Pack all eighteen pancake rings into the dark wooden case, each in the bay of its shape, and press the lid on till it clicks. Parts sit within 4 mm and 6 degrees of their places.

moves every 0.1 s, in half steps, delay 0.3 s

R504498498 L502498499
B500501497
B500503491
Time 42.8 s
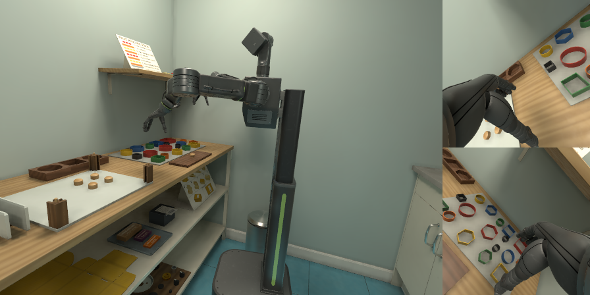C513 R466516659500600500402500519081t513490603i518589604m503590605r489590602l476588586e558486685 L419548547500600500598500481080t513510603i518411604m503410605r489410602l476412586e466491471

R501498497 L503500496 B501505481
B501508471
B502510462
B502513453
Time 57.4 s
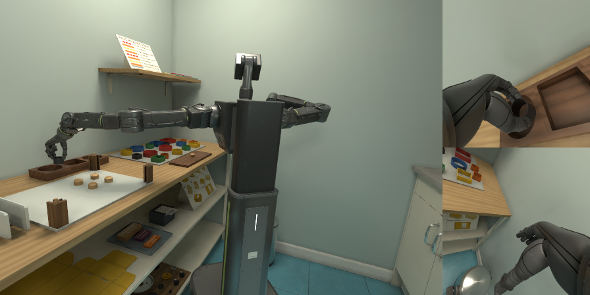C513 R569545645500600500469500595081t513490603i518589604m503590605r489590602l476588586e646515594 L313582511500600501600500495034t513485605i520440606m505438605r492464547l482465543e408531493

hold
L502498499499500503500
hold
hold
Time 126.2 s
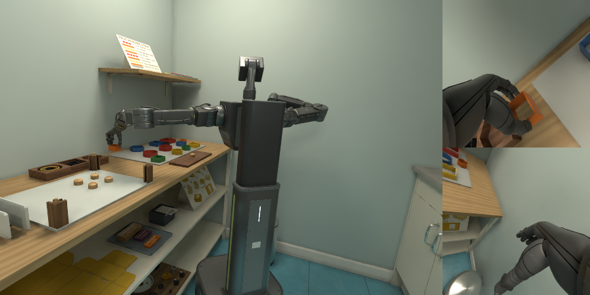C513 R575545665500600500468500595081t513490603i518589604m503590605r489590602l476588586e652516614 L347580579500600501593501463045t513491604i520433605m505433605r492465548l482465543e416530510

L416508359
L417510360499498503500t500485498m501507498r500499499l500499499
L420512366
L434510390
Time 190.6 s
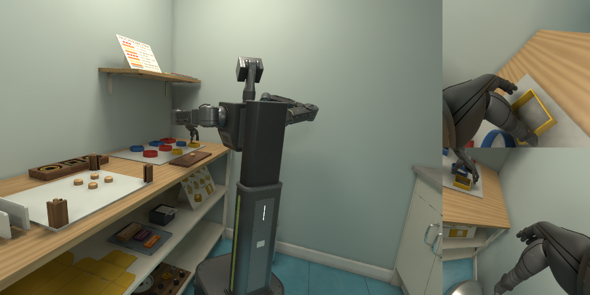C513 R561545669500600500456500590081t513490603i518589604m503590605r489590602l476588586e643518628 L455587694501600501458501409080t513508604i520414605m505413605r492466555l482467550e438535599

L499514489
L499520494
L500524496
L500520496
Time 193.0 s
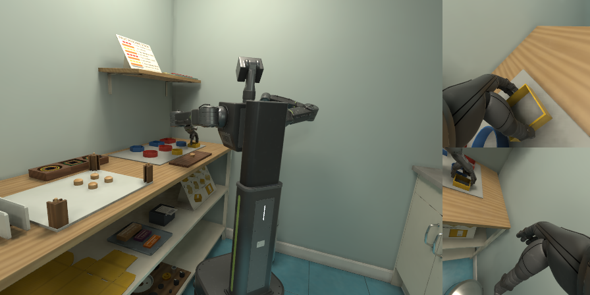C513 R561545669500600500456500590081t513490603i518589604m503590605r489590602l476588586e643518628 L454592692501600501459501409067t512500604i520420605m505420605r492466555l482467550e438538598

Lt501483501i499508501m500506500
L500496496m500507500r500500497l501500498
L501486497t500485500m500508500l501500498
L501470497r500500498
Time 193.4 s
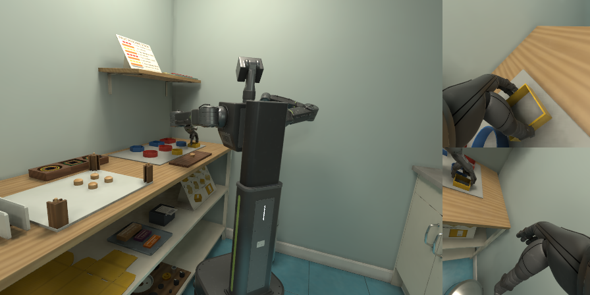C513 R561545669500600500456500590081t513490603i518589604m503590605r489590602l476588586e643518628 L454592692501600501459501409066t513498605i520420606m505420605r492466554l482467549e438538598

L501452497r500500498l500500498
L496440493
L483446479500494500500r500500498l500500498e474466479
L465462457500488500500e453470463
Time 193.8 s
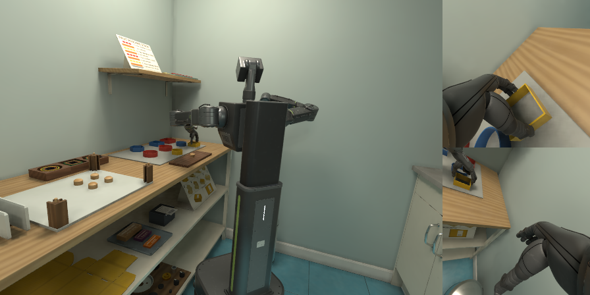C513 R561545669500600500456500590081t513490603i518589604m503590605r489590602l476588586e643518628 L454587692501600501459501409065t513498605i520420606m505420605r492466551l482467546e437536598

L435476423500478500500r500500498l500499498e422472425
L411484393500470500500e405474395
L392486373500464500500e403474372
L387488364499462498500r500499499l500499499e413476362
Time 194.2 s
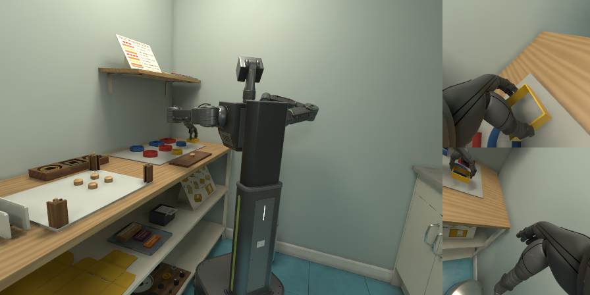C513 R561545669500600500456500590081t513490603i518589604m503590605r489590602l476588586e643517628 L448581685500600501466501406065t513498605i520420606m505420605r492467549l482466544e430531592

L386488362499462498500
L387490364497460499500
L387490364497460499500
L386492365497460499500r500499499
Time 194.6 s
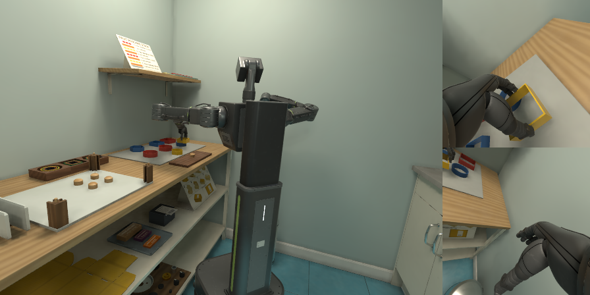C513 R560545669500600500456500590081t513490603i518589604m503590605r489590602l476588586e643518628 L430579664500600502487502401065t513498605i520420606m505420605r492466548l482465543e415527570

L385490363497460499500
L385490363498460501500
L386490365498460501500
L386490365500460500500
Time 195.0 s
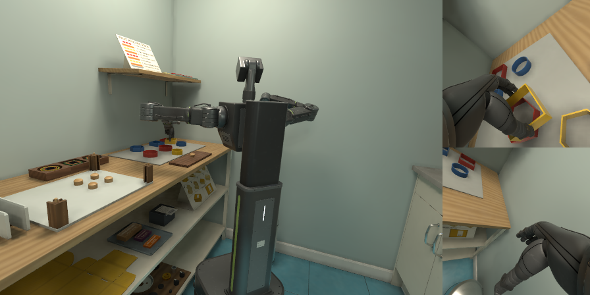C513 R560545669500600500456500590081t513490603i518589604m503590605r489590602l476588586e643518628 L414578645500600502507502400065t513498605i520420606m505420605r492465547l482465543e409526546

L386490365499462498500
L386490365499460498500
L387490364498460501500
L387490364498460501500
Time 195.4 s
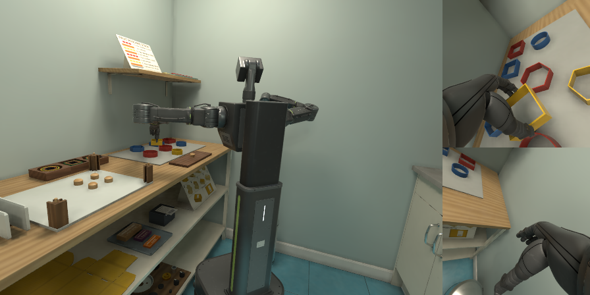C513 R560545669500600500456500590081t513490603i518589604m503590605r489590602l476588586e643517628 L395576623500600502529502404065t513498605i520420606m505420605r492465547l482465543e410527525

L387490364498460501500
L386490365498460501500
Re498496501 L388490366498460501500e526506445
L388490366498462501500e524508454
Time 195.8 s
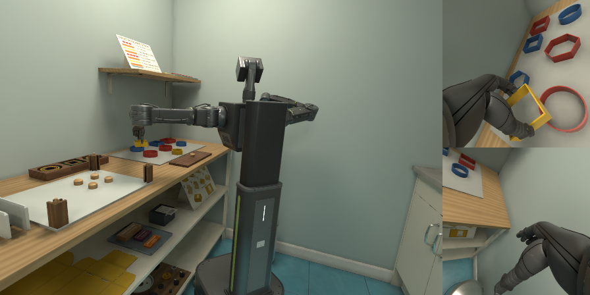C513 R560545669500600500456500590081t513490603i518589604m503590605r489590602l476588586e643517629 L376575601500600502550501413065t513498605i520420606m505420605r492465547l482465543e414527510

L389488368498462501500e521510465
L388490366498460501500
L388490366499460503500
L388490366499460503500
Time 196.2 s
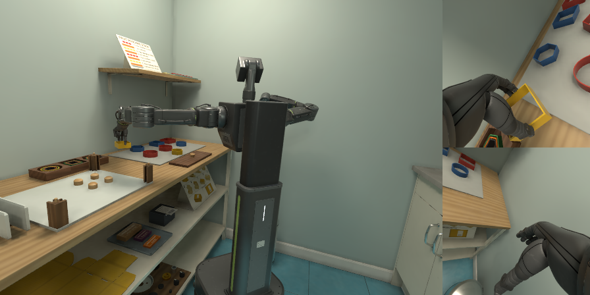C513 R560545669500600500456500590081t513490603i518589604m503590605r489590602l476588586e643517628 L358573579500600501567501426065t513498605i520420606m505420605r492465547l482465543e418528501

L386490367499460503500
L389498368499460503500
L395526376498462501500
L407554390498466501500
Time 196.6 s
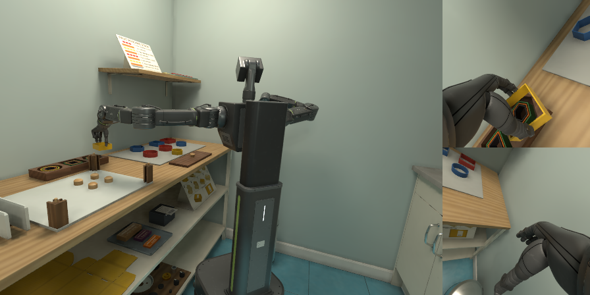C513 R560545669500600500456500590081t513490603i518589604m503590605r489590602l476588586e643517628 L339572556500600501582501443065t513498605i520420606m505420605r492465547l482465543e419528500

L429564417499474503500
L451554442497482504500
L475532468
hold
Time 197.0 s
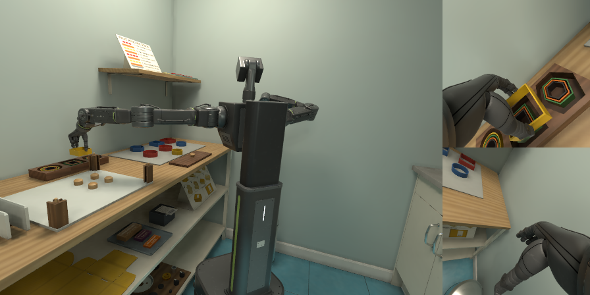C513 R560545669500600500456500590081t513490603i518589604m503590605r489590602l476588586e643517628 L323580537500600501592500461065t513498605i520420606m505420605r492465547l482465543e415528507

L497502495499498503500t499486500i501507501r499499499
hold
hold
L503498501
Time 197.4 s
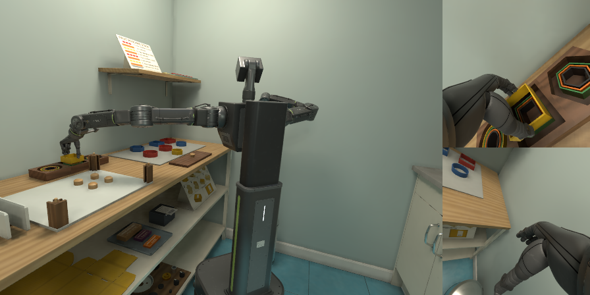C513 R560545669500600500456500590081t513490603i518589604m503590605r489590602l476588586e643517628 L320583534499600500593501464065t513498605i520420606m505420605r492465547l482465543e414528510

hold
Lt501486500i499507500
hold
hold
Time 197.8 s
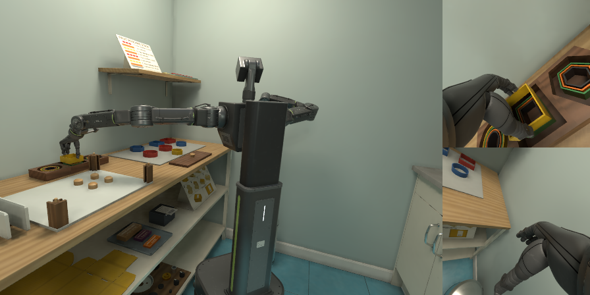C513 R560545669500600500456500590081t513490603i518589604m503590605r489590602l476588586e643517628 L320583534499600500593501464065t512498605i521420606m505420605r491464547l482465543e414528510

hold
L504496500
Lt502486500
hold
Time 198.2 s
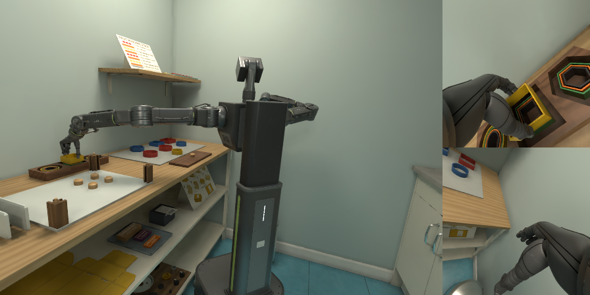C513 R560545669500600500456500590081t513490603i518589604m503590605r489590602l476588586e643517628 L320583534499600500593501464065t512498605i520420605m505420605r491464547l482465543e414528510

L504498500
hold
hold
hold
